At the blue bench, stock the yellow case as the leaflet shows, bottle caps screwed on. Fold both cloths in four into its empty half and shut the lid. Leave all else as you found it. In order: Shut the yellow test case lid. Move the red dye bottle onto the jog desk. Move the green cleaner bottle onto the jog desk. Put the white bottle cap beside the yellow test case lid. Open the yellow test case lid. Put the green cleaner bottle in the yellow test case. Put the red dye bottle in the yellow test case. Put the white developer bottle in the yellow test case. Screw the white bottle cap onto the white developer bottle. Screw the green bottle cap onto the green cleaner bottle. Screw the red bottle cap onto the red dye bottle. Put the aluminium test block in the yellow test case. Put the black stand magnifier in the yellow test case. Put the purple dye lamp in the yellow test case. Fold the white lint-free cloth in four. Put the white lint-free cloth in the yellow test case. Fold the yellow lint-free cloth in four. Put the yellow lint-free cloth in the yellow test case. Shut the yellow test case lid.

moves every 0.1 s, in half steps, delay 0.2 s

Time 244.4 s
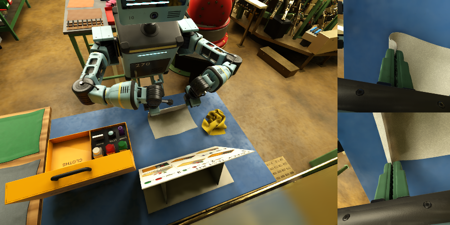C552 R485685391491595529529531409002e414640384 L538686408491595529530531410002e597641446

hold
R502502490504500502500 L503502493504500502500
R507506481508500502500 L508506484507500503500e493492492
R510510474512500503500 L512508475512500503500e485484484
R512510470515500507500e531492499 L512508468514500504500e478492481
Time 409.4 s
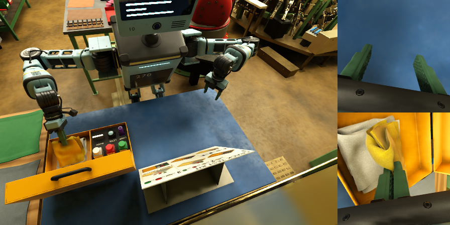C552 R389679337517583448526445421003e338636430 L570671413500600501574501433066e623625468

R509482471504500502500
R508486477504500502500
R506490483
R502494490
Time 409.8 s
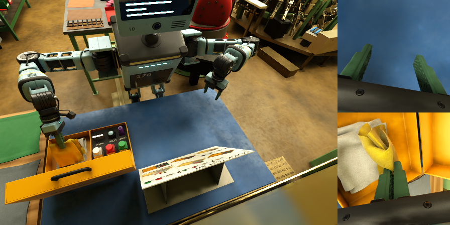C552 R391676331516585450527448419003e339636422 L570671413500600501574501433066e623625468

hold
R500500500
hold
hold
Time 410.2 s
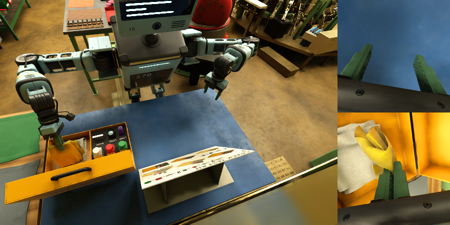C552 R391675330516585450527448419003e339636421 L570671413500600501574501433066e623625468

hold
R503492495503500499500
R505484489
R505476485504500502500
R505472480504502502500
R508478473
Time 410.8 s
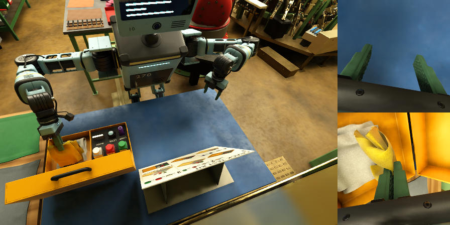C552 R392672328516586452527449418003e340635417 L570671413500600501574501433066e623625468

R511488467
R511496466
R511500466
R512500464
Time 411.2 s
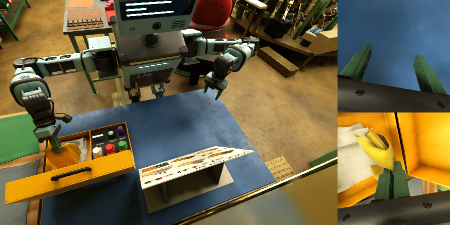C552 R394669321516587453526450417003e342635410 L570671413500600501574501433066e623625468

R512502464
R510510469
R506520477
R502524492
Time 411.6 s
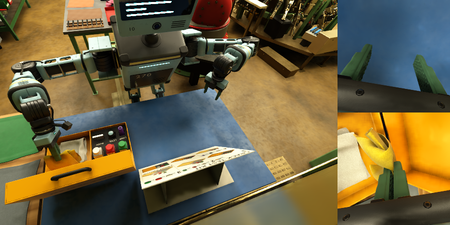C552 R397669314516587453527450417003e345634403 L570671413500600501574501433066e623625468

R498522508
R494514523
R489504533498500499500
R488500536
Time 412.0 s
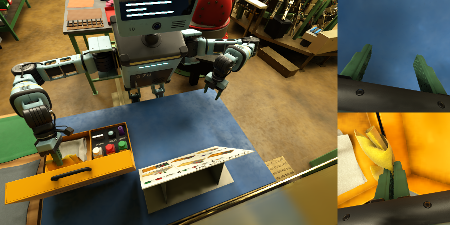C552 R397674314516587453526450417003e345635404 L570671413500600501574501433066e623625468

R488500536
R488500536498500499500
R490500537e487508538 Le501500498
R490500537498500499500
